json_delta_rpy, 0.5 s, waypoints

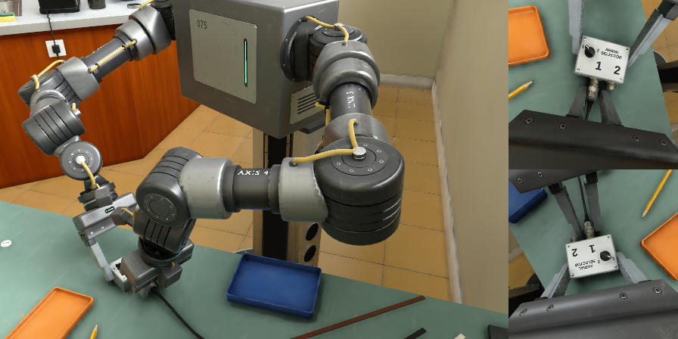R 487 122 821, 0 57 -82, 100 0 0, 80. L 488 199 820, 0 -39 -92, -100 -1 0, 25. Base. Camera 739 712 1397, -60 -60 -53, -71 70 0

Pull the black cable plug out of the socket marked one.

{"right": {"position": {"x": -1.0, "y": -0.7, "z": -4.0}, "rotation": {"roll": -0.2, "pitch": -0.1, "yaw": 0.5}, "grip": 0.58}, "left": {"rotation": {"roll": 0.1, "pitch": 0.6, "yaw": 0.0}, "grip": 0.06}, "base": {"forward": 0.3, "left": 0.0, "turn_left": -0.1}}
